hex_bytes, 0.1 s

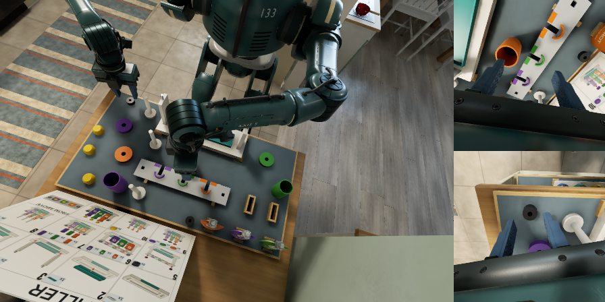R -251 597 444, 0 100 0, 100 0 -3, 44. L -27 521 187, 0 100 1, -2 1 -100, 76. Base. Camera 1416, 13 91 39, 99 -14 0

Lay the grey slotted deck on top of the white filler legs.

8008008008008008009A28568758DC7FC8138CF4E1800800800
